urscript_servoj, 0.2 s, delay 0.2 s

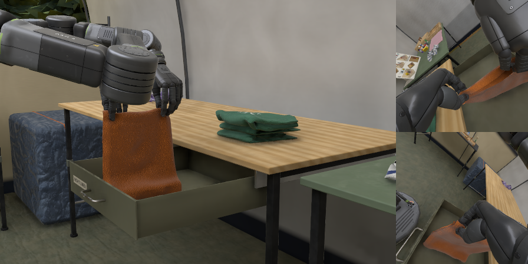R joints 73 44 -68 118 89 -68 -17, 385 -60 888, 0 0 -100, 7 100 0, 0, tips 15 35 124, 21 49 125, 4 50 127, -13 48 122, -28 49 109. L joints 100 13 -102 67 122 -51 -43, 551 -60 888, 0 0 -100, -7 100 0, 0, tips 19 -39 124, 23 -56 126, 5 -53 126, -13 -47 122, -28 -49 109. Torso joints 232. Base. Camera -80 -1216 1062, 54 83 -18, 84 -55 0
servoj([1.2769, 0.7611, -1.1790, 2.0628, 1.5519, -1.1796, -0.2963]) # right
rq_move(255) # right
set_thumb([0.015, 0.035, 0.124]) # right
set_index([0.021, 0.049, 0.125]) # right
set_middle([0.004, 0.050, 0.127]) # right
set_ring([-0.013, 0.048, 0.122]) # right
set_little([-0.028, 0.049, 0.109]) # right
servoj([1.7407, 0.2201, -1.7825, 1.1737, 2.1326, -0.8943, -0.7435]) # left
rq_move(254) # left
set_thumb([0.019, -0.039, 0.124]) # left
set_index([0.023, -0.056, 0.126]) # left
set_middle([0.005, -0.053, 0.126]) # left
set_ring([-0.013, -0.047, 0.122]) # left
set_little([-0.028, -0.049, 0.109]) # left
set_torso([0.232])
set_base([0.000, 0.000, 0.0000])

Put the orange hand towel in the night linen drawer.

servoj([1.2574, 0.7084, -1.2087, 2.0445, 1.4906, -1.1580, -0.2659]) # right
set_thumb([0.021, 0.077, 0.100]) # right
set_index([0.018, 0.024, 0.112]) # right
set_middle([0.005, 0.035, 0.118]) # right
set_little([-0.028, 0.050, 0.109]) # right
servoj([1.7283, 0.2631, -1.8054, 1.2030, 2.1436, -0.8743, -0.7770]) # left
rq_move(255) # left
set_thumb([0.021, -0.080, 0.100]) # left
set_index([0.018, -0.028, 0.112]) # left
set_middle([0.005, -0.039, 0.119]) # left
set_ring([-0.012, -0.048, 0.121]) # left
set_base([0.000, 0.000, 0.0002])
